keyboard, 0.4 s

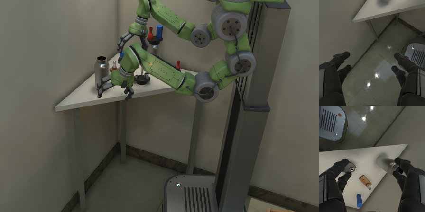R -87 898 1774, -27 94 -23, -89 -33 -31, 108, tips 18 -62 147, 18 62 147, -18 62 147, -18 -62 147. L -139 895 1381, -36 88 30, 92 26 30, 104, tips 18 60 146, 18 -60 147, -18 -60 147, -18 60 147. Base. Camera 1942, 3 57 82, 100 -6 0

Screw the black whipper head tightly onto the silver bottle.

R> d1 f2 w1 i1 q2 L> a1 f2 w5 e2 j1
